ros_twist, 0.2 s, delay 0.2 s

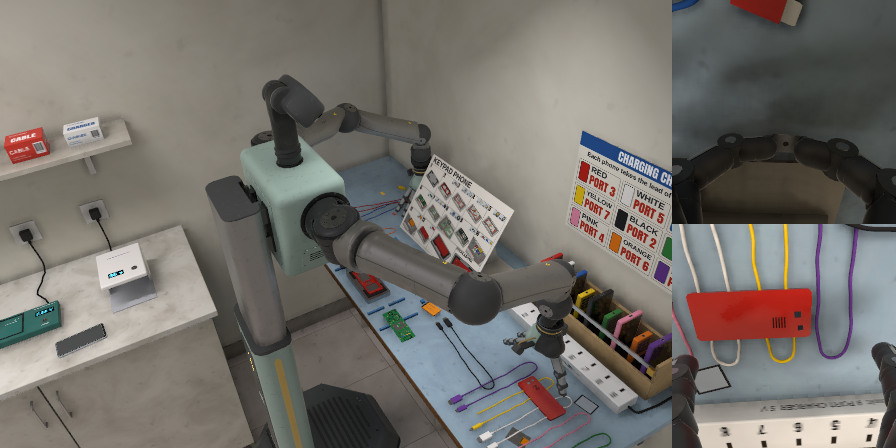R 456 -524 926, 0 1 -100, 0 100 1, 126, tips 0 -76 145, 23 103 129, 0 74 147, -23 103 129. L 646 305 872, -2 -8 -100, 100 -7 -1, 11, tips 0 16 129, 23 -98 133, 0 -12 131, -23 -95 135. Base. Camera -286 -1141 2066, 29 75 -59, 90 -43 -10

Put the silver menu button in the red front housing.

right_twist: {linear: {x: -0.002, y: 0.002, z: 0.002}, angular: {x: 0.00, y: 0.00, z: 0.00}}
right_gripper: {position: 0.126}
right_thumb: {thumb_x: 0.000, thumb_y: 0.000, thumb_z: 0.000}
right_index: {index_x: 0.000, index_y: 0.000, index_z: 0.000}
right_middle: {middle_x: 0.000, middle_y: 0.000, middle_z: 0.000}
right_ring: {ring_x: 0.000, ring_y: 0.000, ring_z: 0.000}
left_twist: {linear: {x: -0.211, y: 0.036, z: 0.045}, angular: {x: 0.06, y: -0.01, z: 0.09}}
left_gripper: {position: 0.008}
left_thumb: {thumb_x: 0.000, thumb_y: 0.000, thumb_z: 0.000}
left_index: {index_x: 0.000, index_y: 0.000, index_z: 0.000}
left_middle: {middle_x: 0.000, middle_y: 0.000, middle_z: 0.000}
left_ring: {ring_x: 0.000, ring_y: 0.000, ring_z: 0.000}
cmd_vel: {linear: {x: 0.000, y: 0.000}, angular: {z: 0.00}}
